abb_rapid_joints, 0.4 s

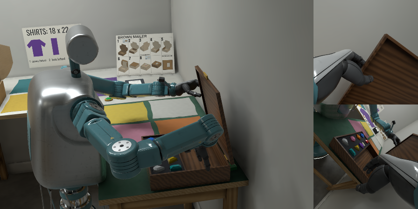R joints 66 88 -50 94 123 -78 -79, 429 -441 162, 17 -3 -98, 18 98 0, 50, tips 15 15 125, 21 80 126, 4 79 125. L joints 68 21 -63 96 -3 -25 132, 608 -85 267, 22 -97 -13, -94 -17 -29, 22, tips 15 -28 124, 21 -65 125, 4 -65 125. Torso joints 269. Base. Camera -109 -1435 899, 32 86 -41, 93 -37 -5
T_ROB_R: MoveAbsJ [66.0,87.9,-50.2,94.5,122.8,-78.1,-78.6], vmax, fine, tool0;
T_ROB_R: g_MoveTo 49.6;
T_ROB_R: Set_thumb [14.6,14.9,125.0];
T_ROB_R: Set_index [21.3,79.6,125.8];
T_ROB_R: Set_middle [4.2,79.4,125.4];
T_ROB_L: MoveAbsJ [67.7,20.7,-63.2,96.3,-2.5,-25.0,132.0], vmax, fine, tool0;
T_ROB_L: g_MoveTo 21.8;
T_ROB_L: Set_thumb [15.3,-28.5,124.5];
T_ROB_L: Set_index [20.9,-65.2,125.4];
T_ROB_L: Set_middle [4.0,-65.2,125.1];
Set_torso [268.6];
Set_base [0.0,0.0,0.0];

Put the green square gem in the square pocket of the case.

T_ROB_R: g_MoveTo 49.9;
T_ROB_R: Set_thumb [14.7,14.6,125.0];
T_ROB_R: Set_index [21.3,79.8,125.8];
T_ROB_R: Set_middle [4.3,79.5,125.4];
T_ROB_L: MoveAbsJ [62.6,24.0,-61.3,99.4,-8.7,-15.2,128.8], vmax, fine, tool0;
T_ROB_L: g_MoveTo 20.2;
T_ROB_L: Set_thumb [15.3,-29.5,124.5];
T_ROB_L: Set_index [20.8,-64.9,125.5];
T_ROB_L: Set_middle [4.0,-64.5,125.3];
Set_base [-0.1,0.1,0.0];
